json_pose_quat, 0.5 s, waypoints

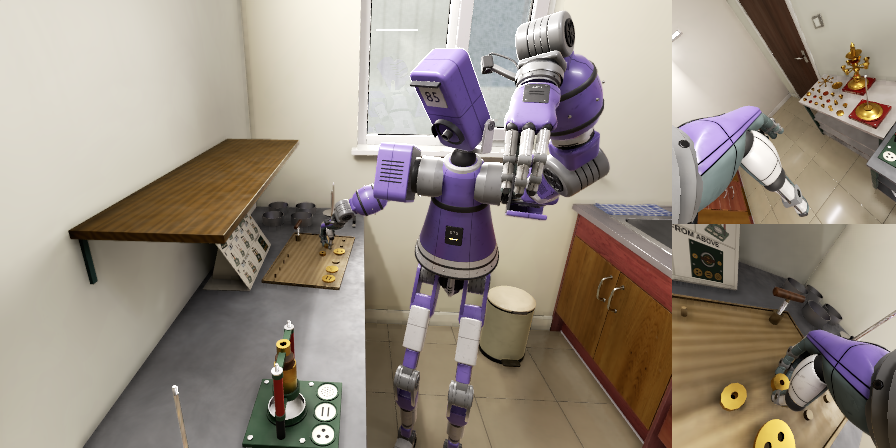R -216 -553 30, -1 -2 -100, -57 -82 2, 21, tips 15 27 124, 24 63 125, 6 62 125, -10 41 57. L 586 121 620, 0 0 -100, -100 0 0, 96, tips 15 12 123, 21 -106 124, 4 -106 125, -13 -107 122. Base. Camera 1240 104 783, -85 -36 -38, -39 92 0
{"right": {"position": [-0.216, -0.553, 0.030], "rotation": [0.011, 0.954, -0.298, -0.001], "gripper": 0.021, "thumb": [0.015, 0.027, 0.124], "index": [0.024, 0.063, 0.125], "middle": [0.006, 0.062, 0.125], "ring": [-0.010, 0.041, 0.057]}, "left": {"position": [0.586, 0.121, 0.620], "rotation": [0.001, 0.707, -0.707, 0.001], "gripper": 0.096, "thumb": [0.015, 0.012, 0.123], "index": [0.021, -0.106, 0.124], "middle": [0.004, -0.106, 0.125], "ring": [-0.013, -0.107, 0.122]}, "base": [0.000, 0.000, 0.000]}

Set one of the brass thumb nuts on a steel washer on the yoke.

{"right": {"position": [-0.139, -0.553, 0.070], "rotation": [0.051, 0.967, -0.249, -0.014], "gripper": 0.006, "thumb": [0.017, 0.044, 0.119], "index": [0.022, 0.055, 0.122], "middle": [0.006, 0.053, 0.121], "ring": [-0.010, 0.043, 0.056]}, "left": {"rotation": [0.000, 0.707, -0.707, 0.000]}}
